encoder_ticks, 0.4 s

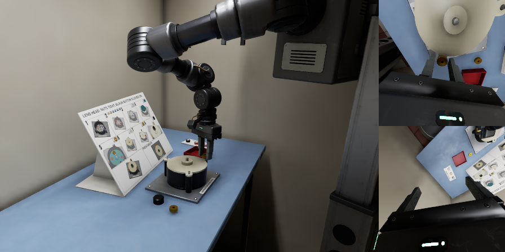R joints 147 -4 -133 104 -30 45 -159, 456 -22 488, 0 0 -100, 0 100 0, 110. L joints 72 36 -115 124 -67 -31 82, 333 238 92, 0 0 -100, 100 -5 0, 32. Torso joints 926. Base. Camera -319 885 479, 72 -63 -29, -65 -76 2
3716,1997,532,3234,1706,2556,238,110,2868,2452,743,3457,1281,1690,2985,32,926,0,0,2048

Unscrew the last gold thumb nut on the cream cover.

3716,1997,532,3234,1706,2555,238,110,2888,2444,710,3456,1310,1695,2343,32,927,0,0,2048
